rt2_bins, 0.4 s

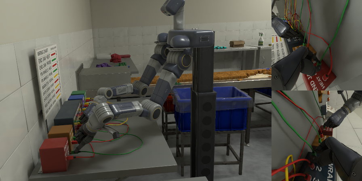R 610 196 60, 70 2 -72, -2 100 0, 2, tips 16 34 124, 17 58 125, 7 45 62, -10 43 56, -22 42 51. L 605 433 58, 70 22 -68, -1 96 30, 2, tips 15 -34 124, 16 -58 125, 7 -45 63, -10 -43 56, -22 -42 51. Base. Camera 406 1492 589, -7 -97 -25, -100 8 -5

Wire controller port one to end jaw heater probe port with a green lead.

0 136 128 128 128 129 128 255 128 128 128 128 128 128 128 128 128 128 128 128 128 128 128 136 128 128 129 128 128 255 128 128 128 128 128 128 128 128 128 128 128 128 128 128 128 128 128 128
